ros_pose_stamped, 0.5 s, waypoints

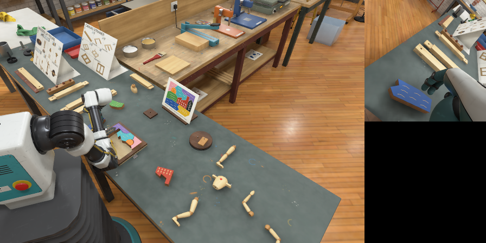R 458 -201 975, 1 0 -100, 79 61 1, 60, tips 15 9 124, 24 84 125, 6 85 125, -10 40 66, -21 39 59. Base. Camera -578 -392 1887, 68 -20 -71, -28 -96 0
pose: {position: {x: 0.4584, y: -0.2011, z: 0.9754}, orientation: {x: 0.442, y: 0.897, z: 0.004, w: 0.003}}
gripper: {position: 0.0604}
thumb: {thumb_x: 0.0151, thumb_y: 0.0093, thumb_z: 0.1240}
index: {index_x: 0.0236, index_y: 0.0844, index_z: 0.1253}
middle: {middle_x: 0.0064, middle_y: 0.0848, middle_z: 0.1252}
ring: {ring_x: -0.0100, ring_y: 0.0399, ring_z: 0.0660}
little: {little_x: -0.0211, little_y: 0.0387, little_z: 0.0587}
base: {forward: 0.0000, left: 0.0000, turn_left: 0.000}

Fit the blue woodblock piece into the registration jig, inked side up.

pose: {position: {x: 0.4925, y: -0.1712, z: 0.9640}, orientation: {x: 0.403, y: 0.915, z: 0.001, w: 0.003}}
gripper: {position: 0.0603}
thumb: {thumb_x: 0.0151, thumb_y: 0.0092, thumb_z: 0.1240}
index: {index_x: 0.0239, index_y: 0.0850, index_z: 0.1254}
middle: {middle_x: 0.0064, middle_y: 0.0849, middle_z: 0.1251}
ring: {ring_x: -0.0101, ring_y: 0.0403, ring_z: 0.0659}
little: {little_x: -0.0206, little_y: 0.0388, little_z: 0.0589}
base: {forward: 0.0001, left: 0.0000, turn_left: 0.000}
